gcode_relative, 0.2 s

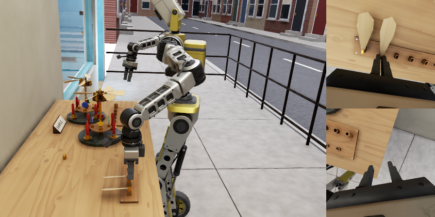R 359 -289 152, 15 14 -98, 69 -73 0, 40. L 107 681 53, 0 0 -100, 23 -97 0, 5. Base. Camera -89 1555 610, 10 -94 -33, -99 -13 5

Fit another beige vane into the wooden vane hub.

T2 G91 G1 X0.7 Y-0.1 Z40.5 A0.0 B0.0 C0.0 S0.0
